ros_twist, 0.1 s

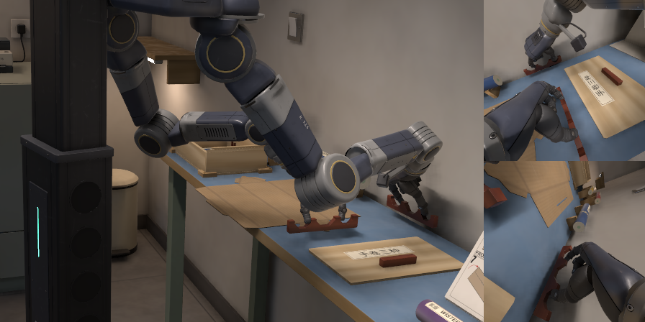R 643 -214 54, 52 -10 -85, 19 98 0, 45, tips 15 6 124, 15 88 125, 6 44 65, -10 41 57, -22 41 52. L 409 -167 53, -11 -39 -92, -96 29 0, 45, tips 15 -5 124, 15 -87 125, 6 -44 65, -10 -41 58, -21 -40 52. Base. Camera -701 -1246 580, 61 75 -26, 79 -62 5

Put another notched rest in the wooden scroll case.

right_twist: {linear: {x: -0.069, y: -0.007, z: 0.107}, angular: {x: 0.27, y: 0.14, z: -0.38}}
right_gripper: {position: 0.030}
right_thumb: {thumb_x: 0.000, thumb_y: 0.000, thumb_z: 0.000}
right_index: {index_x: 0.000, index_y: 0.000, index_z: 0.000}
right_middle: {middle_x: 0.000, middle_y: 0.005, middle_z: -0.010}
right_ring: {ring_x: 0.001, ring_y: 0.008, ring_z: -0.011}
right_little: {little_x: 0.000, little_y: 0.000, little_z: 0.000}
left_twist: {linear: {x: 0.037, y: 0.049, z: 0.202}, angular: {x: 0.00, y: 0.00, z: 0.05}}
left_gripper: {position: 0.030}
left_thumb: {thumb_x: 0.000, thumb_y: 0.000, thumb_z: 0.000}
left_index: {index_x: 0.000, index_y: 0.000, index_z: 0.000}
left_middle: {middle_x: 0.000, middle_y: -0.005, middle_z: -0.016}
left_ring: {ring_x: 0.000, ring_y: 0.000, ring_z: 0.000}
left_little: {little_x: 0.000, little_y: 0.000, little_z: 0.000}
cmd_vel: {linear: {x: 0.000, y: 0.000}, angular: {z: 0.00}}
